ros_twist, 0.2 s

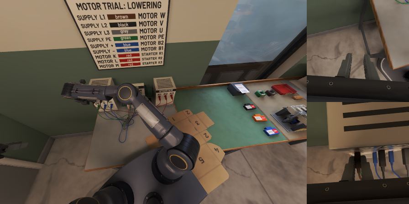R 661 89 174, 40 -17 -90, -40 -92 0, 11. L 478 414 254, 34 -33 -88, -69 -72 0, 24. Base. Head -31 52. Camera 38 -37 750, 53 -33 -78, -52 -85 0

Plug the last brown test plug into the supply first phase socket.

right_twist: {linear: {x: 0.000, y: 0.000, z: 0.000}, angular: {x: 0.00, y: 0.00, z: 0.00}}
right_gripper: {position: 0.024}
left_twist: {linear: {x: 0.000, y: 0.000, z: 0.000}, angular: {x: 0.00, y: 0.00, z: 0.00}}
left_gripper: {position: 0.024}
cmd_vel: {linear: {x: -0.002, y: 0.000}, angular: {z: 0.00}}
head: {pan: 0.00, tilt: 0.00}
